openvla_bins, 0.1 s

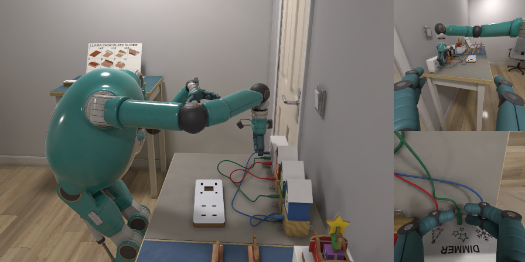R 236 84 1339, 7 93 37, 8 -37 92, 16, tips 0 -17 129, 12 16 131, -12 17 131. L 28 -132 1635, 22 42 -88, -97 21 -14, 126, tips 0 75 145, 12 -74 147, -12 -74 147. Base. Camera 623, -2 -93 -37

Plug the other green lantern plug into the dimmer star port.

120 118 125 130 134 114 32 128 128 128 128 128 128 128 128 128 128 128 128 128 128 128 255 128 128 128 128 128 128 128 128 128 128 128 128
